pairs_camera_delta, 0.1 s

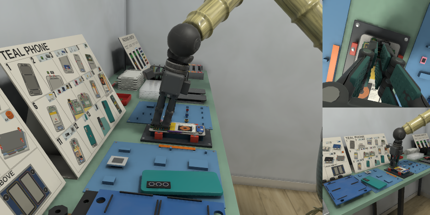R 2 34 767, -25 91 34, 12 -32 94, 8. Camera 338, 4 -94 -34

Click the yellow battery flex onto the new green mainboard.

position x=+0 y=+9 z=+4 rotation rx=+0.1 ry=+0.0 rz=+0.0 grip=-8
